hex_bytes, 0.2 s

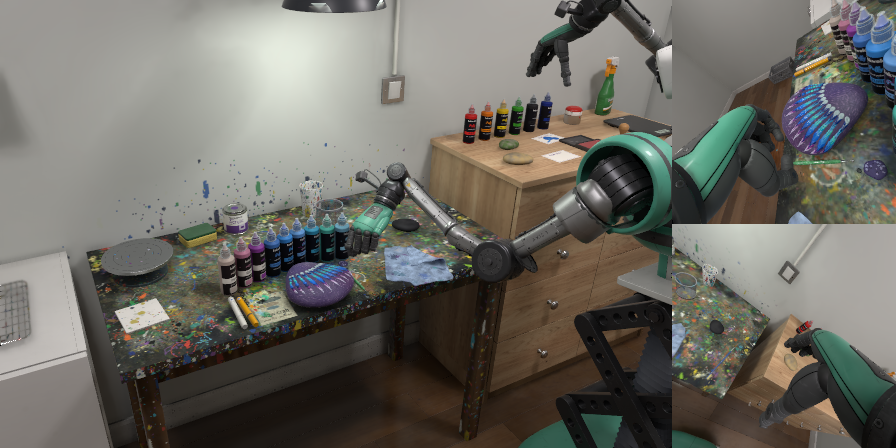R 520 321 1425, 0 100 0, -46 0 89, 96, tips 15 -12 123, 21 106 124, 4 106 125, -13 107 122, -28 104 102. L 60 728 1256, -12 99 -8, 62 14 77, 11, tips 18 -28 106, 18 -66 108, 7 -44 74, -10 -40 66, -21 -39 60. Camera 812, 0 45 89, 100 0 0

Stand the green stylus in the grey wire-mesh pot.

80080080080080080000080080080080080080080080080080080080080080080075A7C68EE73A884686E02800800800800800800800800800800800800800800800
